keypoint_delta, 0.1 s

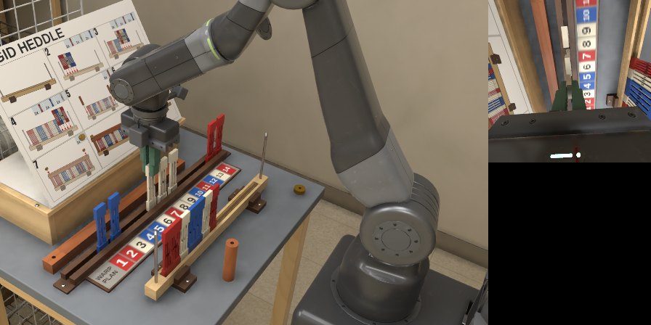R -130 675 910, 1 100 0, 86 0 -51, 7. Base. Camera 801, 5 58 81, 100 -9 0

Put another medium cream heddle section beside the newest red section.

R505476497506500497494500504 B500500500
